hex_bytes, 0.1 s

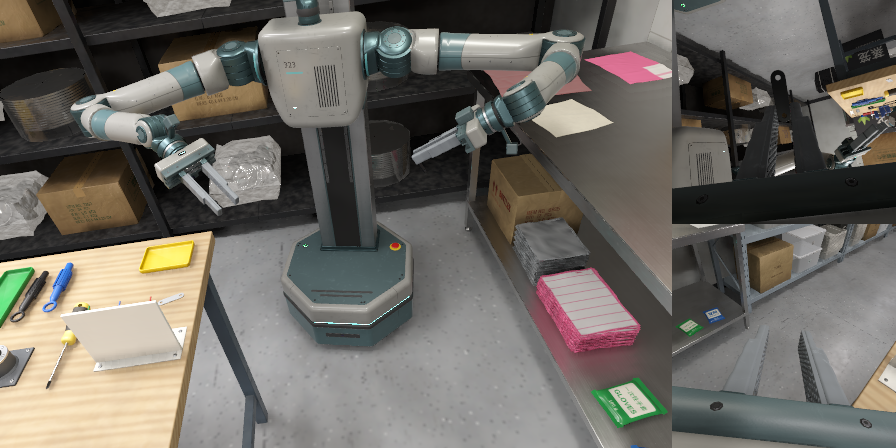R -312 559 803, 65 43 -62, -71 7 -70, 35. L 134 581 957, -83 53 20, -26 -5 -96, 15. Base. Camera 736, -7 63 78, 99 12 0

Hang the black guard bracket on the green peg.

81577D81084C8217D7BA57758BE8BA82B783819FFF800800800
